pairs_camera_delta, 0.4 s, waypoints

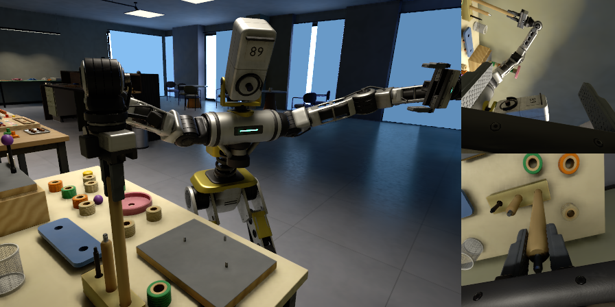R -220 72 533, -2 96 28, 73 21 -65, 22. L 535 -186 797, -91 8 -41, 10 -92 -39, 110. Base. Camera 533, 2 -96 -28

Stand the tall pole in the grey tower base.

R: position x=+1 y=-33 z=-9 rotation rx=+0.0 ry=+0.0 rz=-0.1 grip=-22
